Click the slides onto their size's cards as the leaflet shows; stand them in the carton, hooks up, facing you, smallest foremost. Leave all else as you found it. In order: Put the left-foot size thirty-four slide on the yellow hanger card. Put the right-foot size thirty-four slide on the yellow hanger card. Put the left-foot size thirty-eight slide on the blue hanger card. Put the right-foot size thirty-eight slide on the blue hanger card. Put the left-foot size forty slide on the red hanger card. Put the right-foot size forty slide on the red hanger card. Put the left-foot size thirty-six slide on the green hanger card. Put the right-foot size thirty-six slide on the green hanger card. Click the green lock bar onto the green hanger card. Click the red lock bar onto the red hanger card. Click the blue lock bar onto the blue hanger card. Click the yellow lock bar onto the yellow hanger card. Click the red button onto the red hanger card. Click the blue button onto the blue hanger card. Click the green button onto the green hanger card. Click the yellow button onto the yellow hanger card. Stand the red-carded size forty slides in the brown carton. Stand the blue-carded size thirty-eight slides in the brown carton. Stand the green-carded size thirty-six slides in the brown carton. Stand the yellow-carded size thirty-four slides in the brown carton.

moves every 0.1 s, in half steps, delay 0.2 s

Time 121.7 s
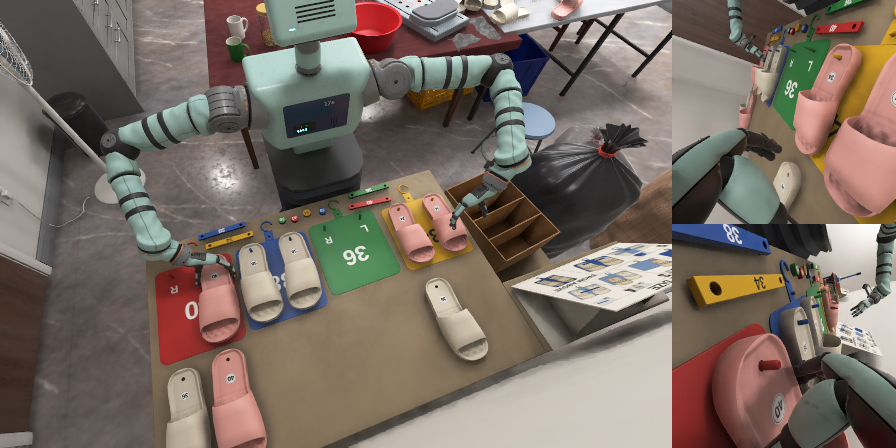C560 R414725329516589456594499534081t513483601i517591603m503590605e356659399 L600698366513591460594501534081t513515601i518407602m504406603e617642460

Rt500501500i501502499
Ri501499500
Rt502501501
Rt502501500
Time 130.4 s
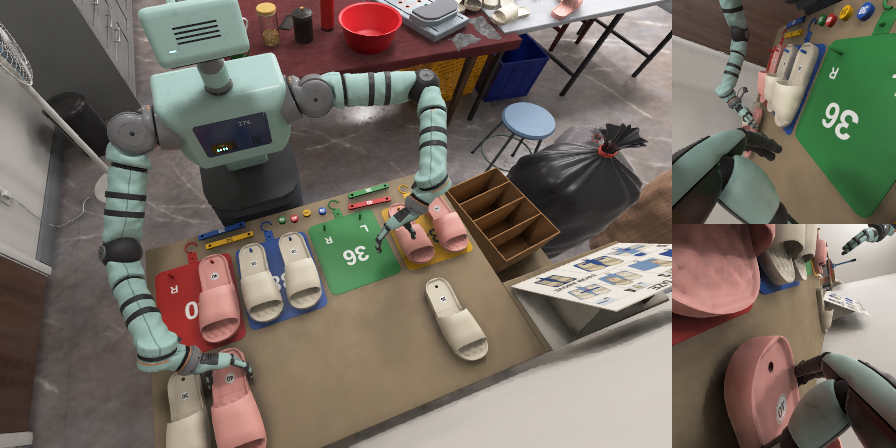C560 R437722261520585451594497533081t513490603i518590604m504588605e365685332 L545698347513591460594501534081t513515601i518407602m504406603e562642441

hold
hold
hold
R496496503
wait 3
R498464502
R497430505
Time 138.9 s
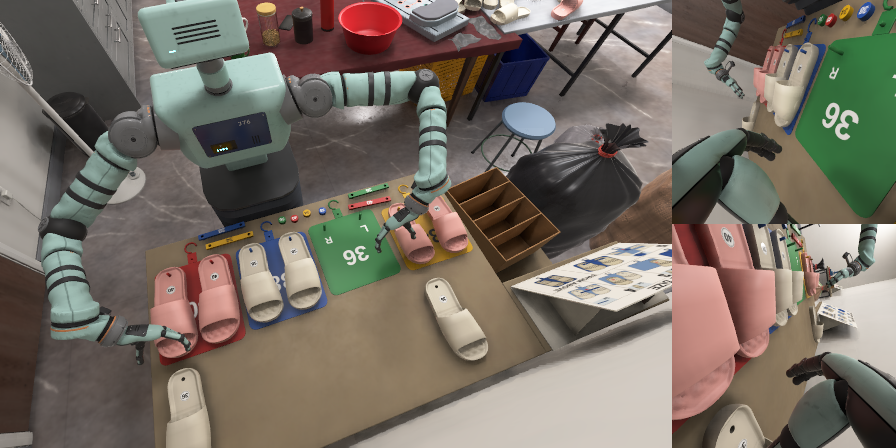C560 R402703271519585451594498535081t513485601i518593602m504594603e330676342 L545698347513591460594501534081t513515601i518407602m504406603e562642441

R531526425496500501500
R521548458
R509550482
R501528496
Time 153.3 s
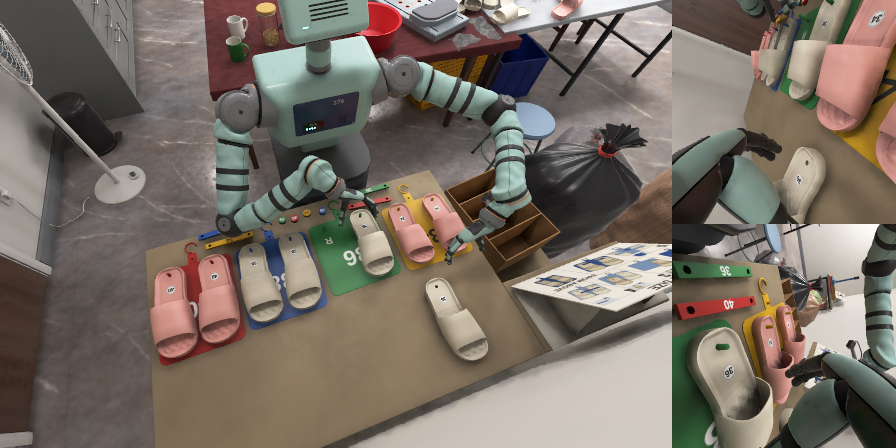C560 R517701367519584449594500534081t512487602i518592603m504592604e425695361 L593703338512591461594502534081t513515601i518407602m504406603e619657432

R405494446e387456528 L460526422
R404494450e391450538 L475546450
R403494457e397446549 L488544476
R401492459e404440556 L495520495500498498500
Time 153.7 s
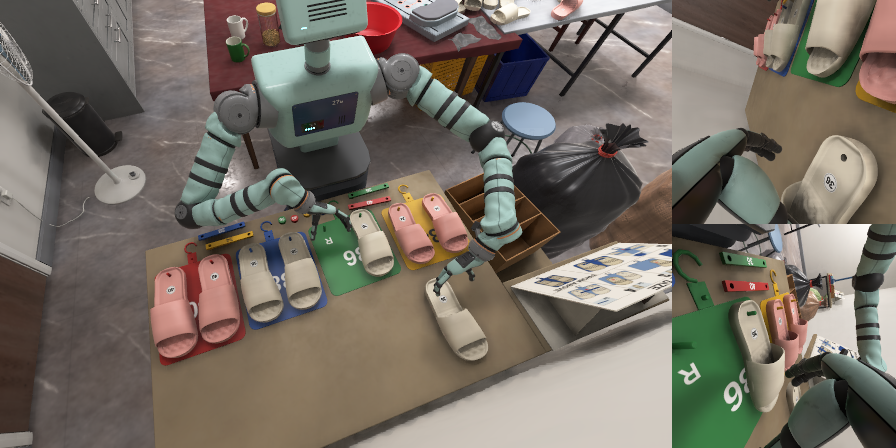C560 R496699354519584449594500534081t512487602i518592603m504592604e399686365 L583707318512592462594502534081t513515601i518407602m504406603e608662412

R400494463e416438562
R400494465e426436564 L501498504
R405494466e440442562
R416496473e459456552
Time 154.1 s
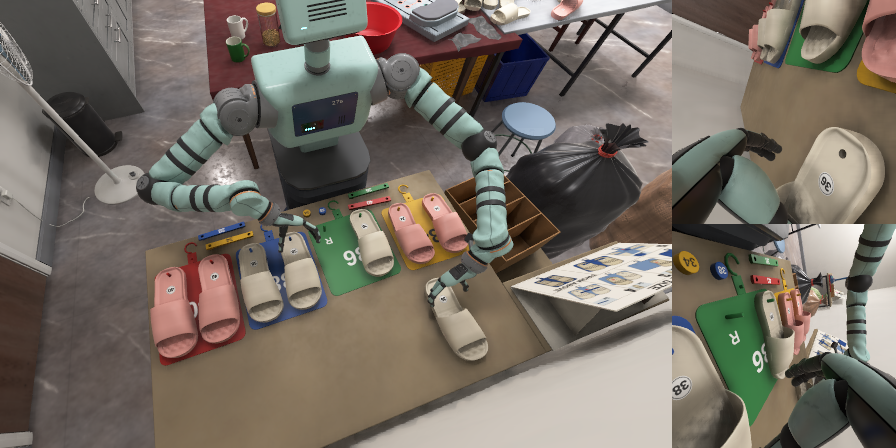C560 R474698344519584449594499534081t512487602i518592603m504592604e377673378 L581713314513592462594501534081t513515601i518407602m504406603e604665409

R442498480
R474498490
hold
hold
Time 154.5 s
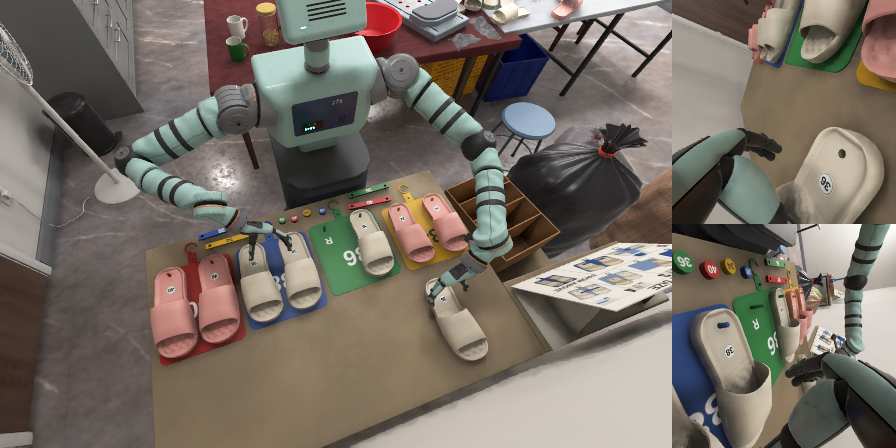C560 R457698338519584449594499534081t512487602i518592603m504592604e366663389 L581713314513591462594501534081t513515601i518407602m504406603e604665409

R501498504
hold
hold
R501500504 L503496504
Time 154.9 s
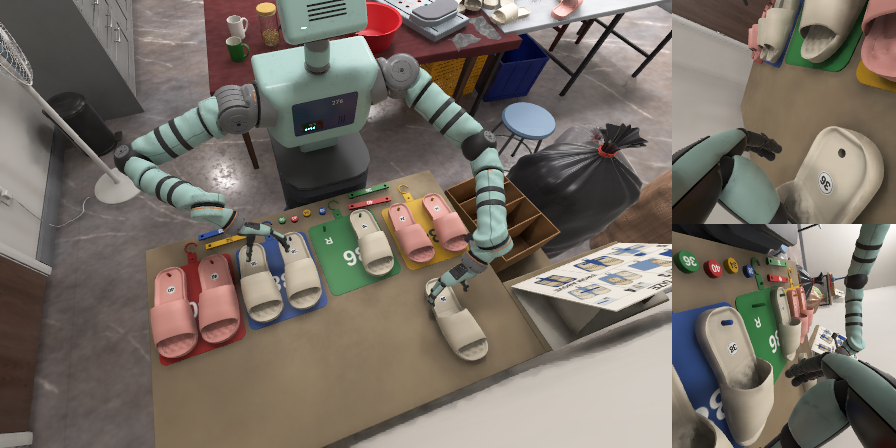C560 R456698338518584449594500534081t512487602i518592603m504592604e366662390 L582713314513591462594501534081t513515601i518407602m504406603e604665409

L505496503
hold
hold
hold
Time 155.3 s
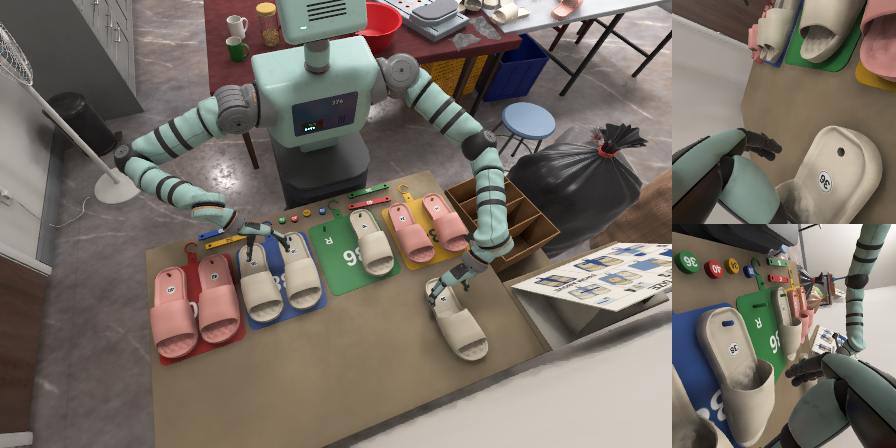C560 R456698338518584449594500534081t512487602i518592603m504592604e366663390 L582713314513591462594501534081t513515601i518407602m504406603e604665409

L498524502498500500500
L496552503
L496554501
L498544502
L501524504
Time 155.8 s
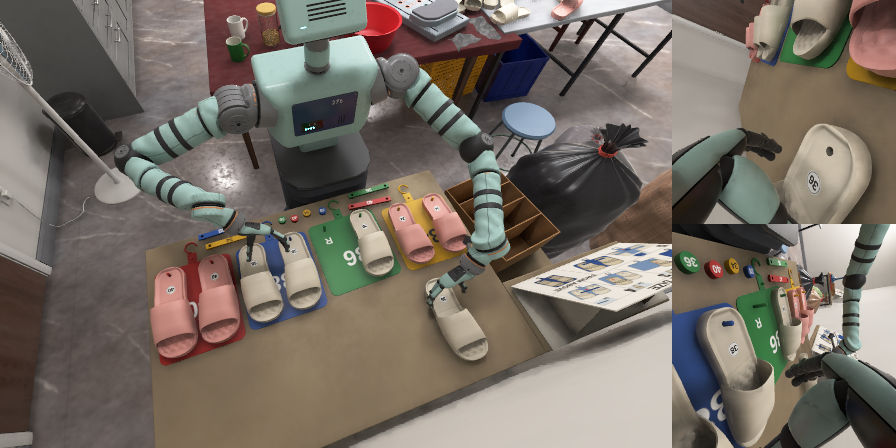C560 R456698338518584449594500533081t512487602i518592603m504592604e366663390 L582719314513591461594501534081t513515601i518407602m504406603e602669409

hold
R501496504
L498496502t500498501i500502501m500502501
Lt500493503i500507503m500508502
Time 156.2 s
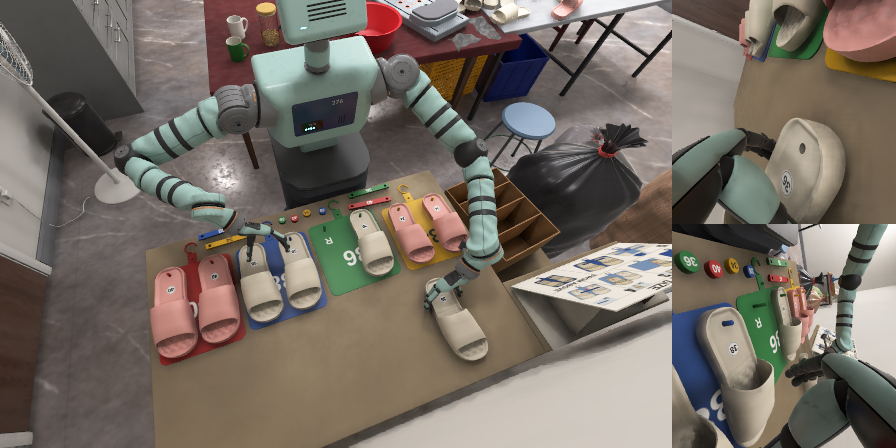C560 R456698338518584449594500533081t512487602i518592603m504592604e366663390 L582726314513591461594501534081t513515601i518407602m504406603e600672409

Lt500489503i500510503m500512502
Lt500490503i500510503m500511502
Lt500493501i500508501m500509501
Lt500506498i500503501m500501501
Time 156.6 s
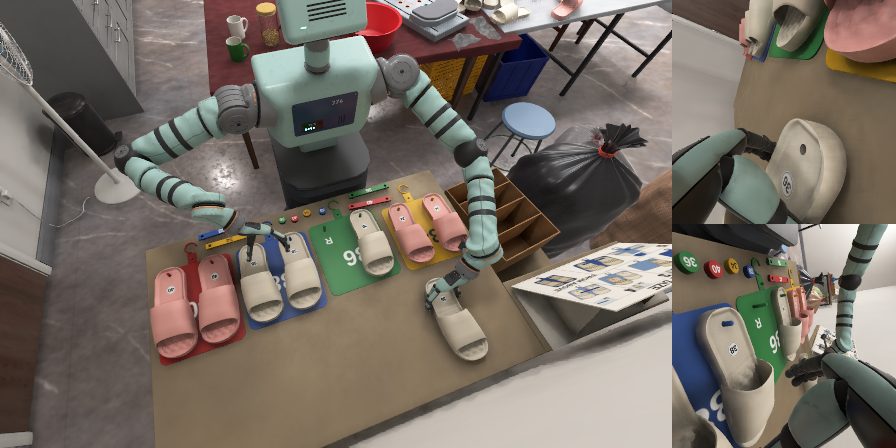C560 R456698338518584449594500534081t512487602i518592603m504592604e366663390 L582726314513591461594501534081t513507604i518414604m504415605e600672409

Lt500489502i499512502m500506501
Lt501470501i499521501m500511500
Lt502456498i499528499m500516499
Lt502457498
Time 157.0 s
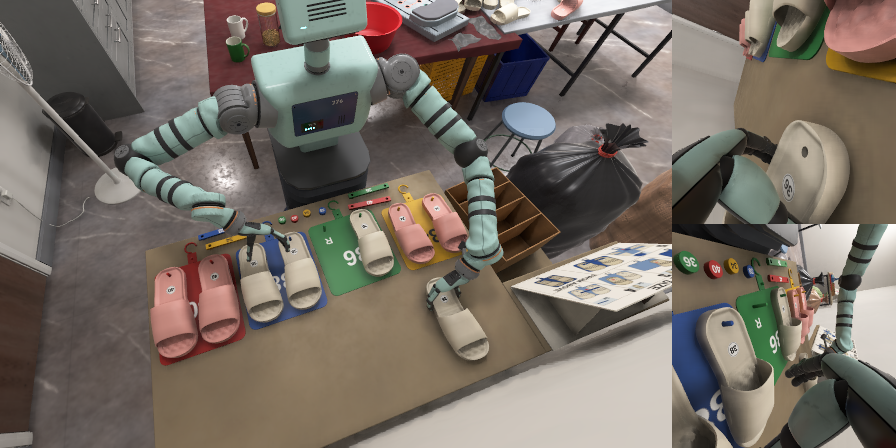C560 R456698338518584449594500534081t512487602i518592603m504592604e366663390 L581726314513591461594501534077t513508603i518420606m504418606e600672409

Lt502451498i500532496m500520497
Lm500521497
Lt502452498
L500492502
L500468502
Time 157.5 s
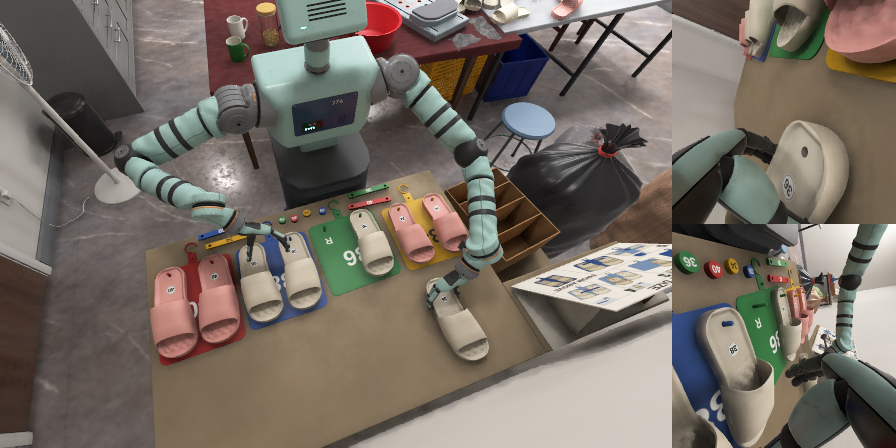C560 R456698338518584449594500534081t512487602i518592603m504592604e366663390 L582725314513591461594501535075t513507604i518420605m504419605e600672409

L500436502e516466499
L495412507e523452502
L482404513e523452506
L456426528e523462514
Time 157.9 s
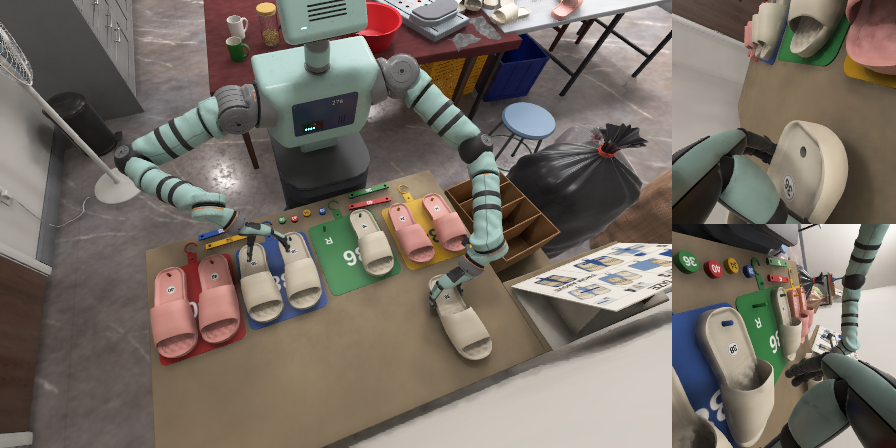C560 R457698338518584449594500534081t512487602i518592603m504592604e366663390 L581716314513591461594501535074t513507604i518420605m504419605e603668409

L431456543
L417478549
L412492552
L408498555498500500500
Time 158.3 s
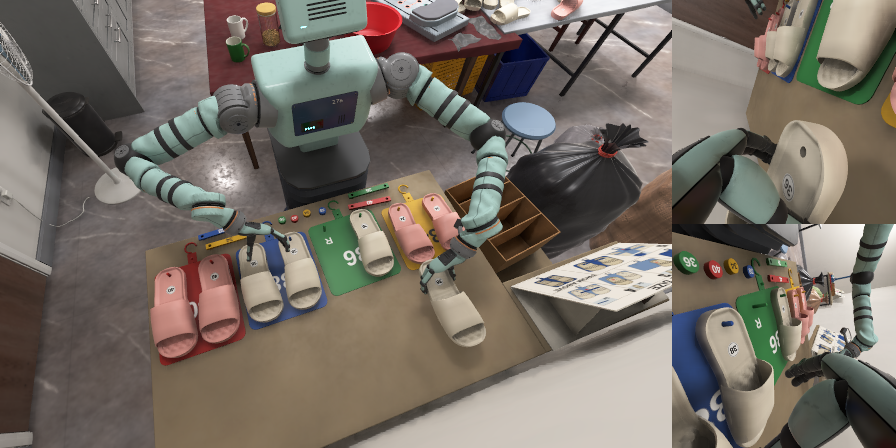C560 R456698338518584449594500534081t512487602i518592603m504592604e366663390 L570703321514591461594501535074t513507604i518420605m504419605e608660413

L408498555
L410496555
L410498555
L410498555
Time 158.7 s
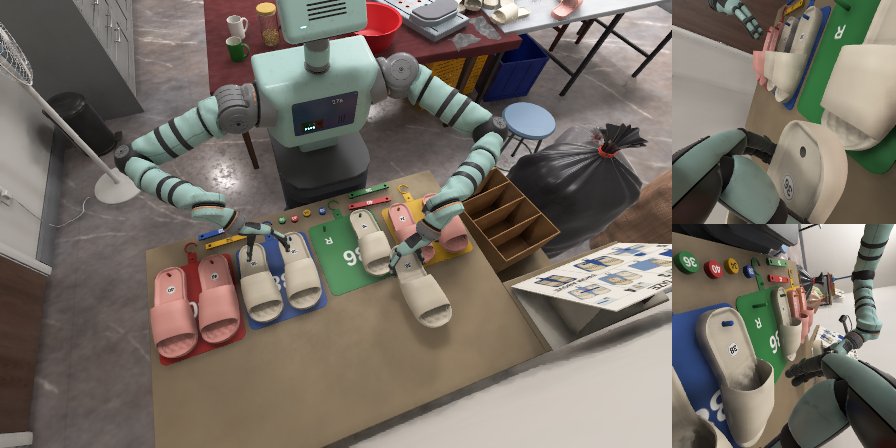C560 R456698338518584449594500534081t512487602i518592603m504592604e366663390 L550703332514591460594501535075t513507604i518420605m504419605e610658414

L410496555500500500500
L410496553
L410496553
L410496555
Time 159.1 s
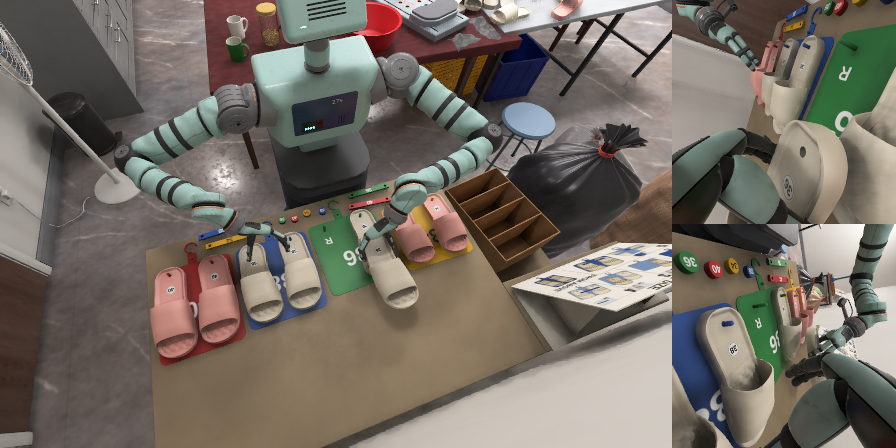C560 R456698338518584449594500534081t512487602i518592603m504592604e366663390 L530703344515590460593501535075t513507604i518420605m504419605e607661411

L412496554
L412498554
L416502552498500500500
L431522543
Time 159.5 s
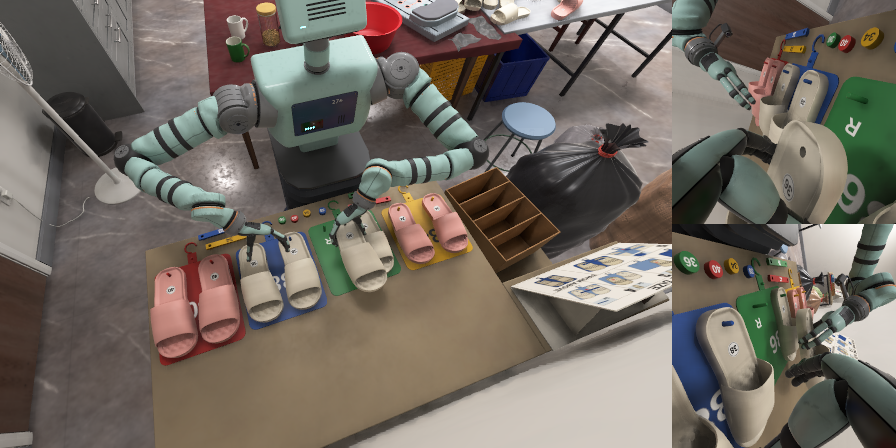C560 R456698338518584449594500533081t512487602i518592603m504592604e366663390 L510703355515590460593501536075t513507604i518420605m504419605e597666402

L451542533
L477546518
L496536509
L501518504
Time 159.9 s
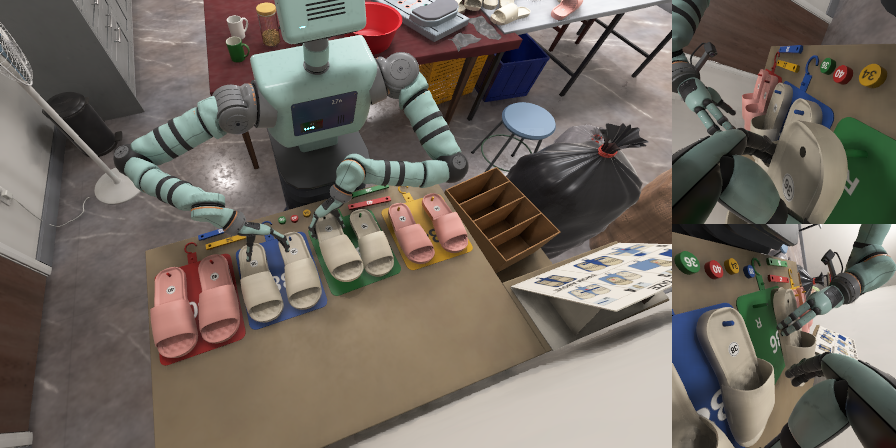C560 R456698338518584449594500533081t512487602i518592603m504592604e366663390 L496710363515590459593501536075t513507604i519420605m504419605e585674397

hold
hold
hold
L504500499495496497500
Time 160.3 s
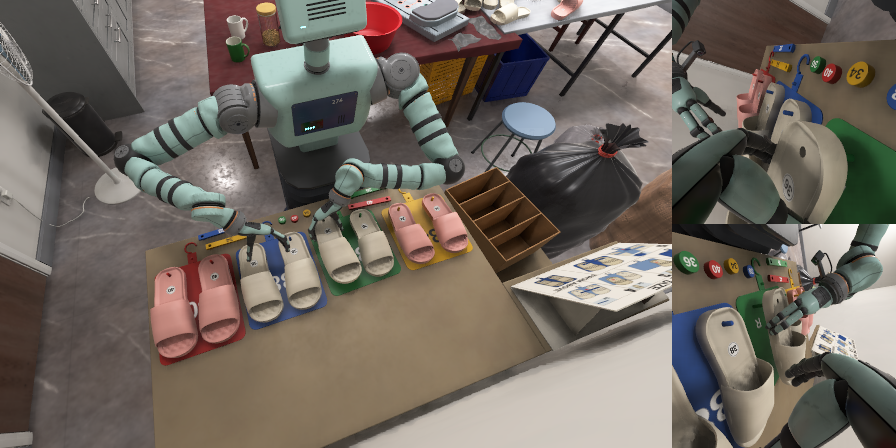C560 R456698338518584449594500534081t512487602i518592603m504592604e366663390 L496714363515590459593501536075t513507604i519420605m504419605e584678398

L508506497493494495500
L504510499495496497500
L502512502
L503508504
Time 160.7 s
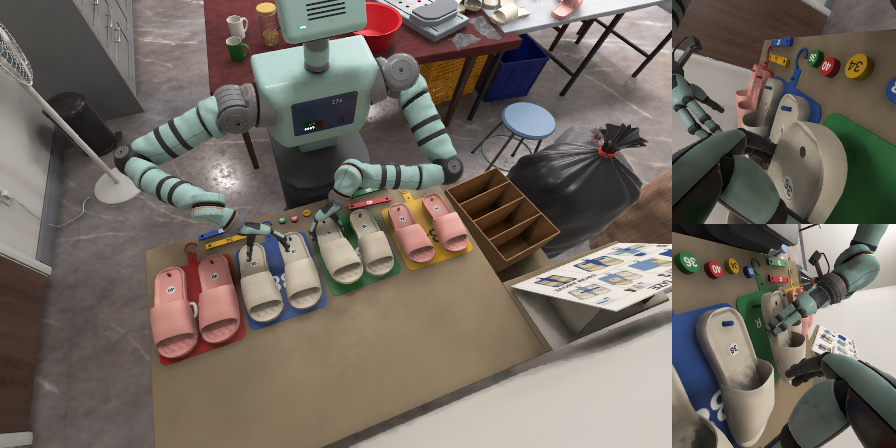C560 R456698338518584449594500533081t512487602i518592603m504592604e366663390 L497715362518589457593500538075t513507604i519420605m504419605e584679399

hold
hold
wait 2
L500516502
L500534502
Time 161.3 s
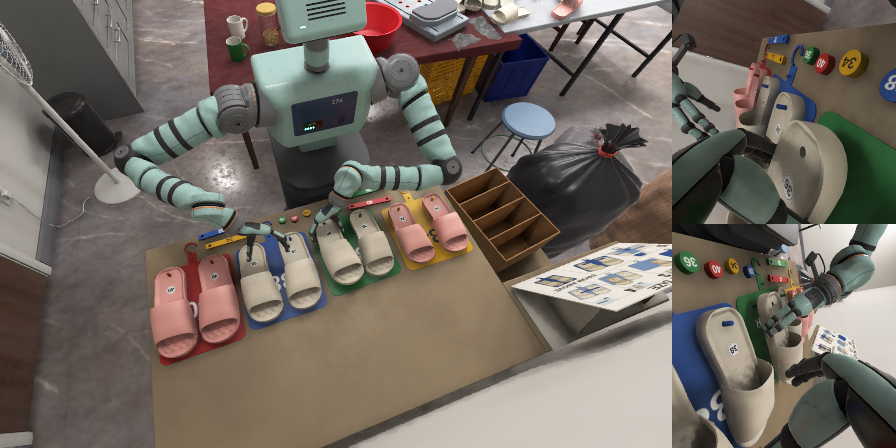C560 R456698338518584449594500534081t512487602i518592603m504592604e366663390 L497717362518589457592500538075t513507604i519420605m504419605e584681399

L500536502
L500532502
L501528504
L503526504
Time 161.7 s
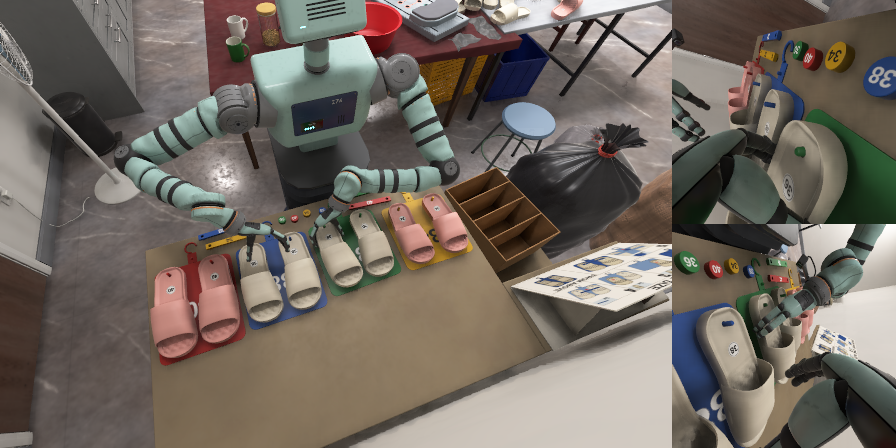C560 R456698338518584449594500534081t512487602i518592603m504592604e366663390 L497723362518589457592500538075t513507604i519420605m504419605e583684402

L502526502t503452498i500534496
L504520499
L504510499
L504500499
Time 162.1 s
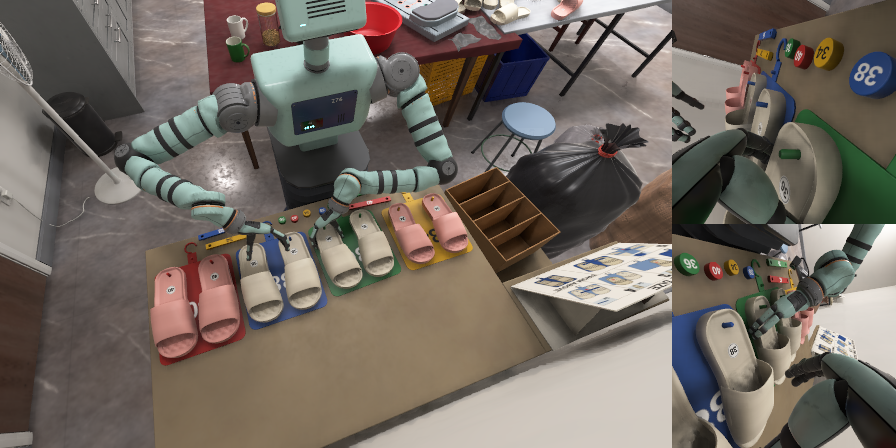C560 R456698338518584449594500534081t512487602i518592603m504592604e367663390 L497726363518588456592501539075t509507604i516420605m502419605e583686403

L504490499
L504482501
L503484504
hold
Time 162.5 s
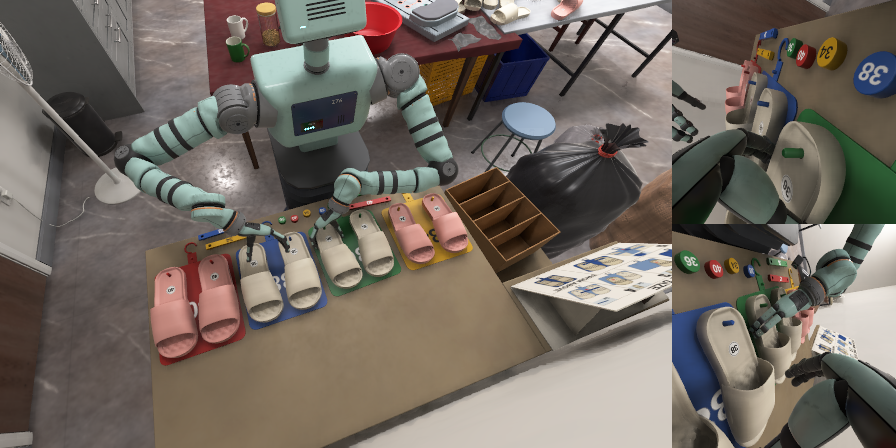C560 R456698338518584449594500533081t512487602i518592603m504592604e367663389 L497725362518589457592500539075t512507604i518420605m504419605e583685402

hold
Lt500452498
L500496502
L500498502t499473502i499519500m500511499
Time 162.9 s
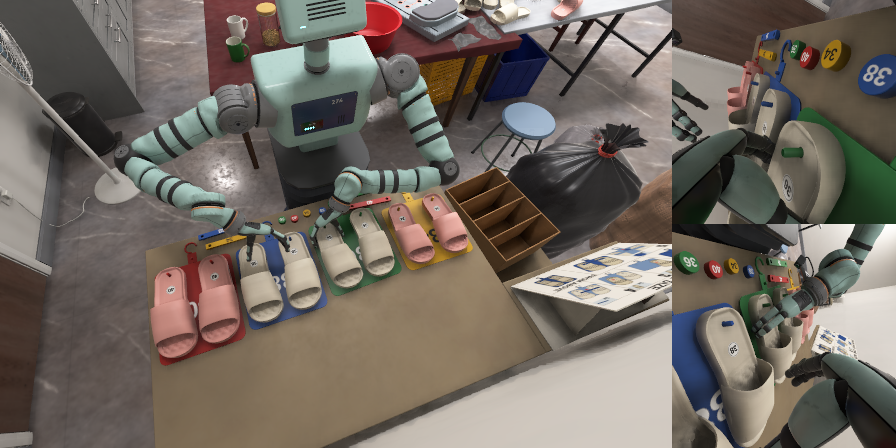C560 R456698338518584449594500534081t512487602i518592603m504592604e366663390 L497723362518589457592500538075t513507604i519420605m504419605e583684402

L500506502t500498500i500502500m500501500
L500508502t500501500i500499500m500499500
Lt500501500i500499500m500499500
Lt500501500i500498500m500498500
L500498502t500501500i500498500m500498500
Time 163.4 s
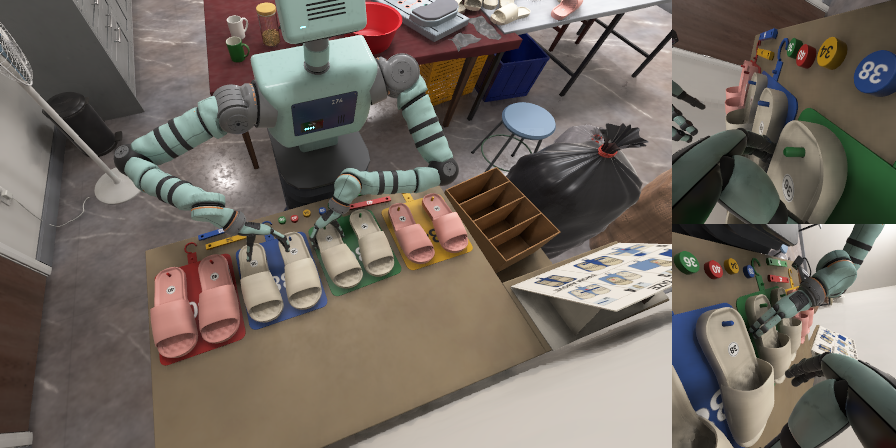C560 R456698338518584449594500534081t512487602i518592603m504592604e366663390 L497725362518589457592500538079t513510603i518419605m504417605e583685402

Lt500505497i500490498m500491499
Lt500507496
hold
Lm499498499
L503498504t500499501i499500500
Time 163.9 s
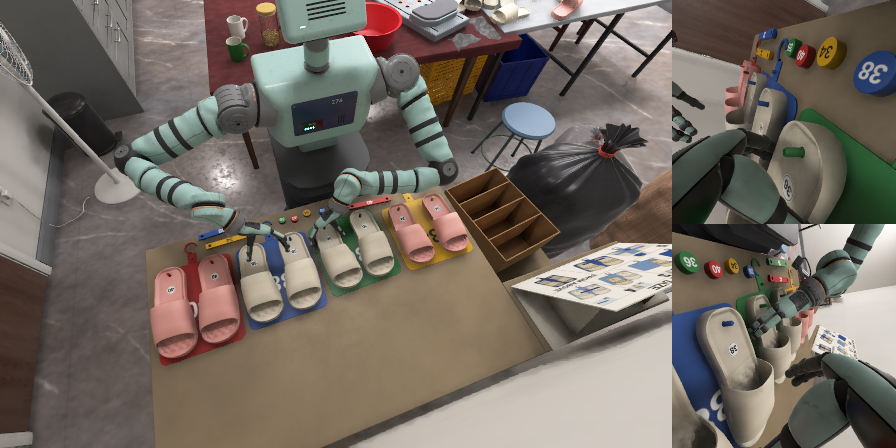C560 R456698338518584449594500534081t512487602i518592603m504592604e366663390 L497725362518589457592500538081t513516601i518410603m504410605e583685402

Lt500497502
L502498502t500495502
hold
Lt500498501
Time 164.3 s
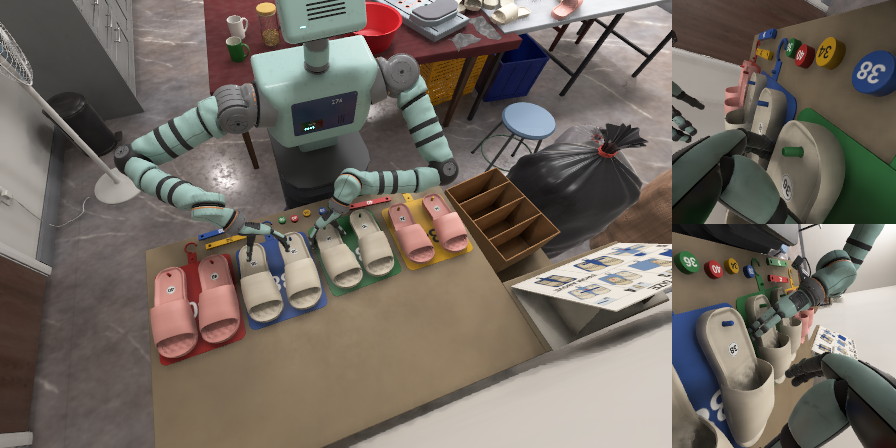C560 R456698338518584449594500534081t512487602i518592603m504592604e366663390 L497725362518589457592500538081t513516601i518408603m503408604e583685403

hold
L500494502
L500470502
L503440504t500497501i500502501m500501501
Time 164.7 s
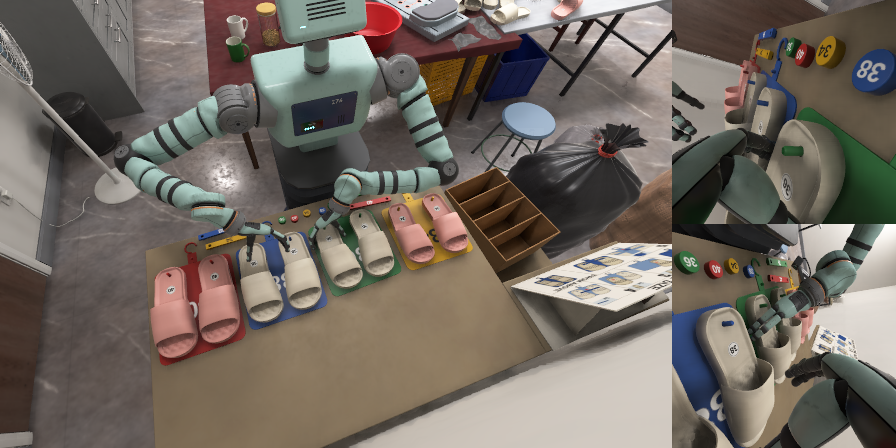C560 R456698338518584449594500534081t512487602i518592603m504592604e366663390 L497725362518589457592500538081t513513602i518408603m503408604e583685403

L513420504500494502500t500492502i500507502m500507501
L527412503503488504500t500488502i500512502m500511501e523448482
L556434506503480508500m500511501e543458504
L587466507504468509500t500493501i500509501m500512501
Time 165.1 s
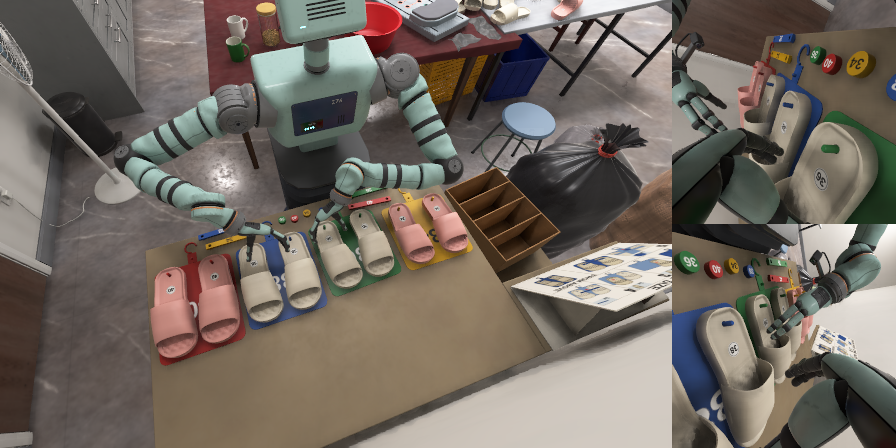C560 R456698338518584449594500534081t512487602i518592603m504592604e366663390 L499712362518589458591501541081t513509603i517412604m503412605e584680400

L601486508506462511500t500492500i500510500m500513500
L603494510506462511500t500488500i500513500m500512500
L603498510506462511500t500489500i500511500m500512500
L603498508506460511500t500489500i500511500m500507500
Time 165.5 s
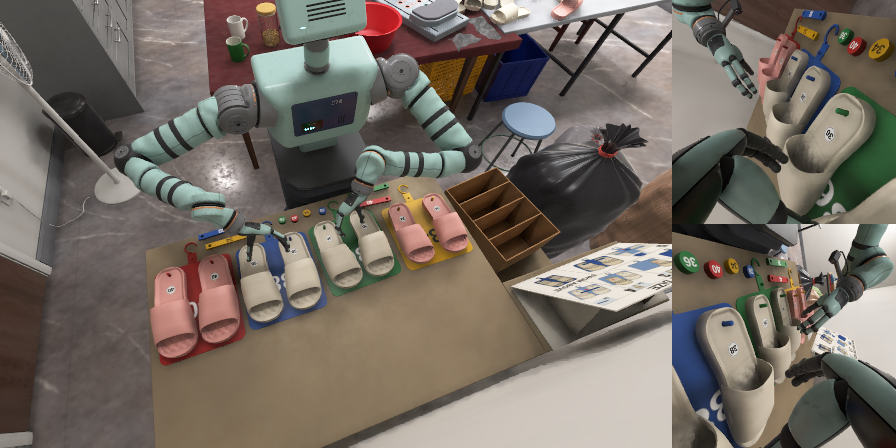C560 R456698338518584449594500534081t512487602i518592603m504592604e366663390 L518705364520592466579506561059t513498605i517426605m503427605e597674406

L603498510506460511500t500490500i500505500m500505500
L604498514506460511500t500497500i500505500m500504500
L603498518504460511500t500497500
L602498522504462511500t500498500i500503500
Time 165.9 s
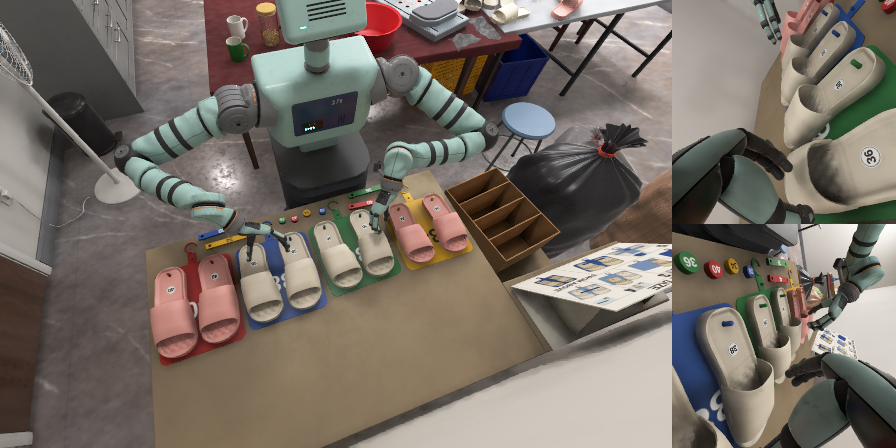C560 R456698338518584449594500534081t512487602i518592603m504592604e366663390 L540705366520595476557508582036t513485605i517437605m503436605e611670423

L602498524506462511500t501487497i500509498m500504498
L598498527506460511500t500499500i501500500m500501500
L597498531506460511500t500501500i500498500
L597498533506460511500m500498501
